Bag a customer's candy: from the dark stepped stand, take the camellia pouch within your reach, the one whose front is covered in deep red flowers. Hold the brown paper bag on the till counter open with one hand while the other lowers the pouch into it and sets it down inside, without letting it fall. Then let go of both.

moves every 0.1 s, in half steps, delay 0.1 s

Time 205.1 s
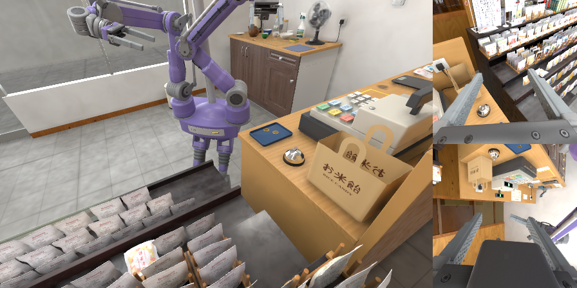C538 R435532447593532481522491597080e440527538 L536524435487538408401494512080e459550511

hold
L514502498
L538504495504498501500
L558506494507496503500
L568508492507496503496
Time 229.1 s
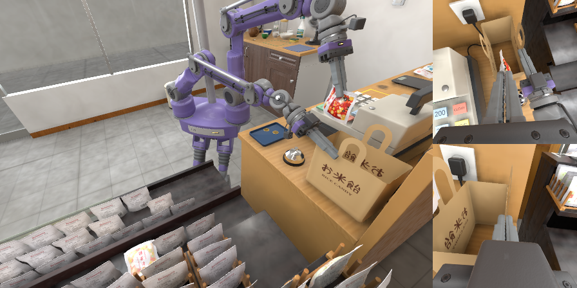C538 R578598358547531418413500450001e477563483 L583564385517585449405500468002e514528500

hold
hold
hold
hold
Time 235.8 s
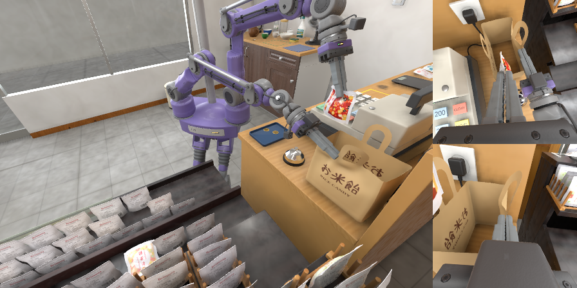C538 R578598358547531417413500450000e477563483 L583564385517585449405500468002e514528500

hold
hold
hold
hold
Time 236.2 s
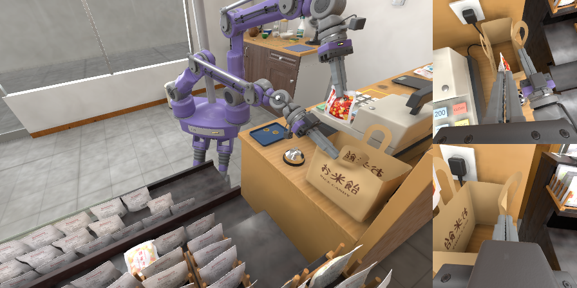C538 R578598358547531417413500450000e477563483 L583564385517585449405500468002e514528500

hold
L506506479502498502500
L514514455
L521520435502500500500
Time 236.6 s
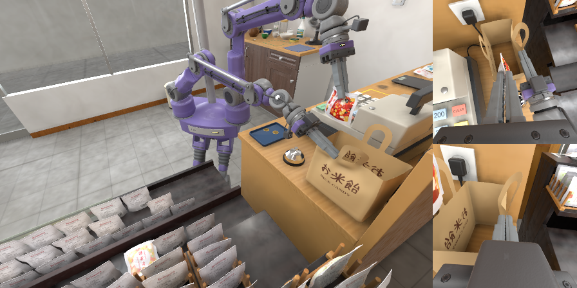C538 R578598358547531417413500450000e477563483 L585565380517585451405500467002e518529496

L523524425502502500500
L523532425502500502500
L522542431502500502500
L520552440
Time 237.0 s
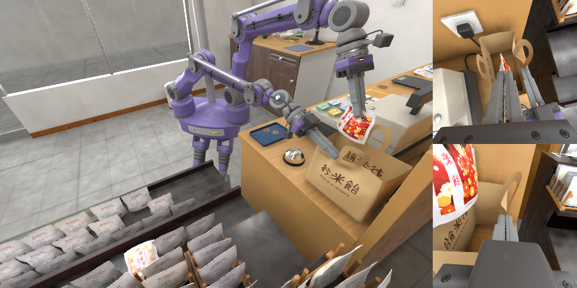C538 R578598358547531418413500450000e477563483 L590573364516586452405500468002e527533481

L517562448
L515568459
L512572467
L510572476
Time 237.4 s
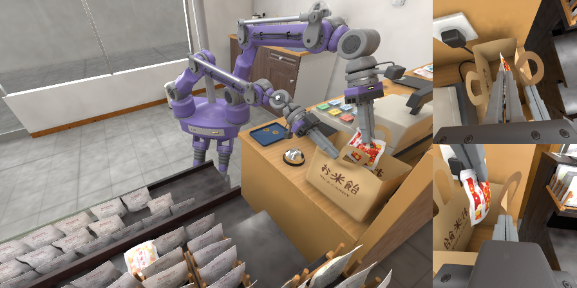C538 R578598358547531418413500450000e477563483 L593588354516586452405500468002e531537474

L507570482
L504570489
L501568496
L502566498
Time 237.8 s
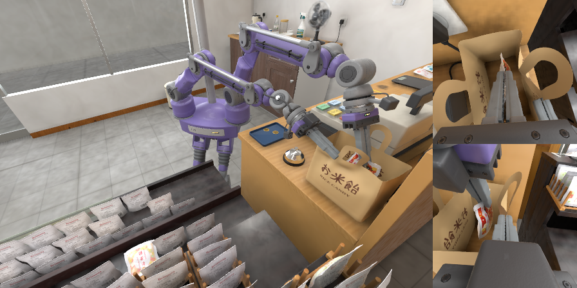C538 R578598358547531418413500450000e477563483 L594604351516586452405500468002e532538471

L502564498
L500556498
L500546500
L500536500
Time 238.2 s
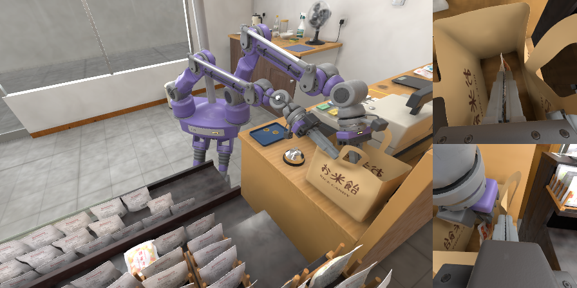C538 R578598358547531418413500450000e477563483 L595616351516586452405500468002e533540469

L500528500
L500522500
L500516500
L500508500
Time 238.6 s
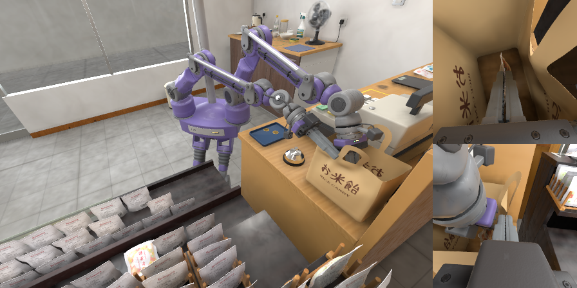C538 R578598358547531418413500450000e477563483 L595621351516586452405500468002e534541467

hold
hold
hold
hold
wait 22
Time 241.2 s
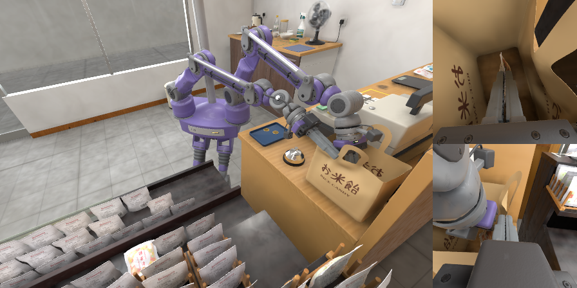C538 R578598358547531417413500450000e477563483 L595622351516586452405500468002e534541467

hold
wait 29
L500500500502500500538
hold
L500500500500500500500
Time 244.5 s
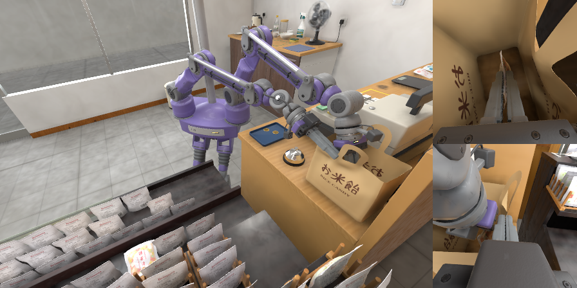C538 R578598358547531417413500450000e477563483 L595622351516587453405500468019e534541467

hold
hold
hold
L500498500
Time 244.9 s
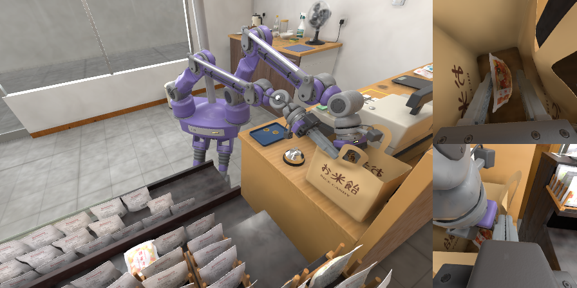C538 R578598358547531417413500450000e477563483 L595622351516587453405500468040e534541467

L500484500
L500468502
L501452504
R500500500500500500526 L501438504
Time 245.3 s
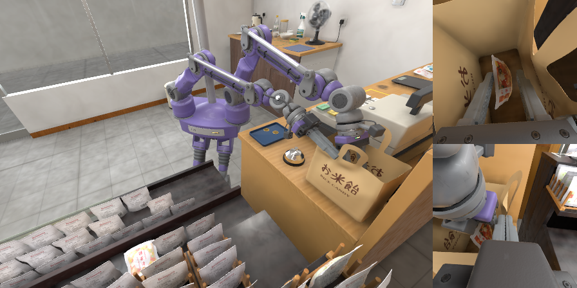C538 R578598358547531418413500450000e477563483 L595615351516587453405500468040e533540469

L499426506
L497420509
L496416511
L495414515
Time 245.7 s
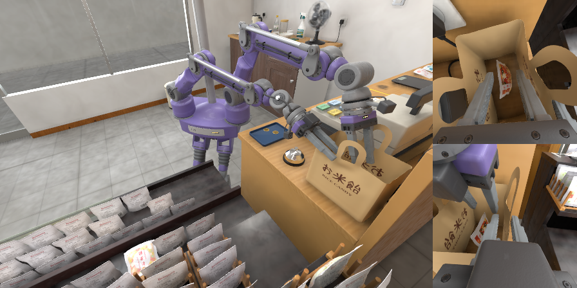C538 R578598358547531417413500450026e477563483 L594597353516587453405500468040e531537472

L492414524
R499498504 L488416533500500500503
R489490518 L482422546
R480482534500500500504 L478426559498500500512
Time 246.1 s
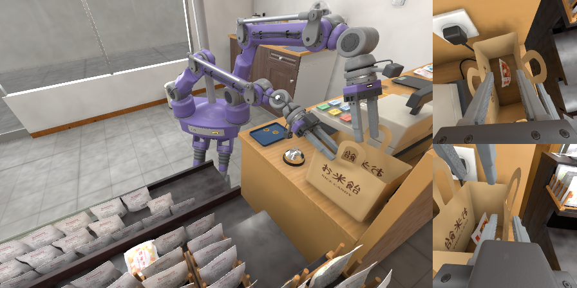C538 R577597359547531418413500450026e476560484 L592579361516587453405500468043e528534479

R472474548 L476432569
R465470557500500500511 L473438576500500500511
R458470558 L471444578
R449470556500500500516 L473452578500500500507
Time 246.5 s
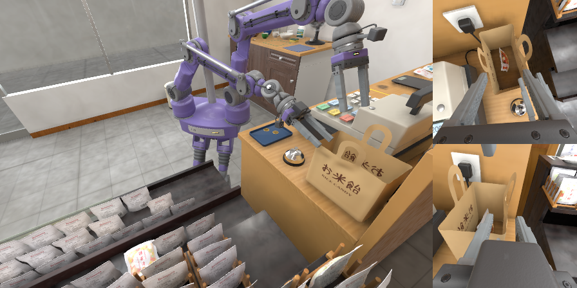C538 R570591371547531417413500450041e467548493 L586565377516587453405500468063e520529492

R442472549 L477460567
R439476543500500500515 L483470550
R445482534 L490484526
R458488524
